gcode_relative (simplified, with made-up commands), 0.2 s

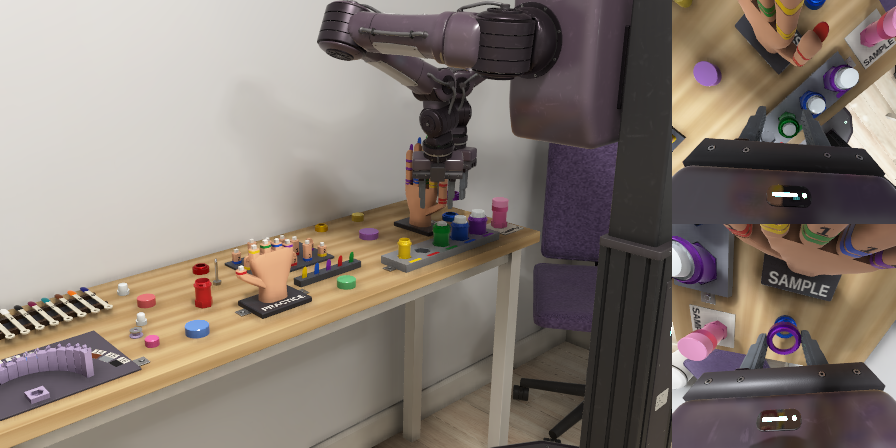R 503 -181 833, 1 0 -100, 95 32 1, 48. L 399 -3 868, 15 -18 -97, -74 -67 0, 51. Base. Camera -686 1259 1364, 71 -63 -31, -66 -75 -1

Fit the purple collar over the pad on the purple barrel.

T1 G91 G1 X-49.9 Y7.4 Z16.7 A0.0 B0.0 C10.9 S42.8
T2 G91 G1 X16.4 Y53.7 Z0.4 A0.8 B0.9 C7.8 S50.9
